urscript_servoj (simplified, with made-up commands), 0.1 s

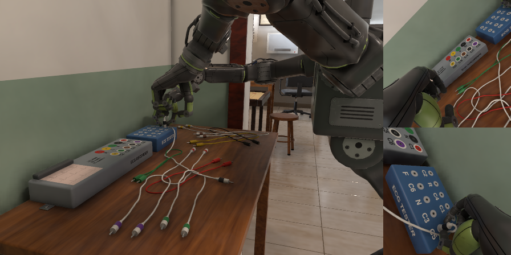R joints 74 45 -78 86 65 -51 10, 614 -212 60, 12 -9 -99, 85 52 6, 4, tips 18 33 114, 18 60 118, 6 44 67, -10 42 59, -22 40 54. L joints 131 56 -124 133 71 -61 74, 418 182 174, 0 -1 -100, -99 14 0, 13, tips 18 -27 106, 18 -67 107, 6 -44 74, -10 -41 66, -22 -39 60. Torso joints 335. Base. Camera 134 888 333, 31 -92 -23, -95 -32 1
right: servoj([1.2939, 0.7927, -1.3532, 1.4958, 1.1266, -0.8944, 0.1768])
right: rq_move(243)
right: set_thumb([0.018, 0.033, 0.114])
right: set_index([0.018, 0.060, 0.118])
right: set_middle([0.006, 0.044, 0.067])
right: set_ring([-0.010, 0.042, 0.059])
right: set_little([-0.022, 0.040, 0.054])
left: servoj([2.2927, 0.9786, -2.1698, 2.3173, 1.2417, -1.0627, 1.2872])
left: rq_move(221)
left: set_thumb([0.018, -0.027, 0.106])
left: set_index([0.018, -0.067, 0.107])
left: set_middle([0.006, -0.044, 0.074])
left: set_ring([-0.010, -0.041, 0.066])
left: set_little([-0.022, -0.039, 0.060])
set_torso([0.335])
set_base([0.000, 0.000, 0.0000])

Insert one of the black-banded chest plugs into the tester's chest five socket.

right: servoj([1.2889, 0.7905, -1.3565, 1.4983, 1.1174, -0.8917, 0.1852])
right: rq_move(124)
right: set_thumb([0.016, 0.000, 0.124])
right: set_index([0.015, 0.090, 0.125])
right: set_middle([0.006, 0.044, 0.073])
right: set_ring([-0.010, 0.040, 0.066])
right: set_little([-0.021, 0.039, 0.059])
left: servoj([2.1977, 1.1503, -2.1515, 2.3483, 1.1186, -1.1691, 1.3564])
left: rq_move(219)
left: set_thumb([0.017, -0.027, 0.107])
left: set_ring([-0.010, -0.041, 0.065])
left: set_little([-0.021, -0.040, 0.059])
set_base([0.000, 0.000, 0.0003])
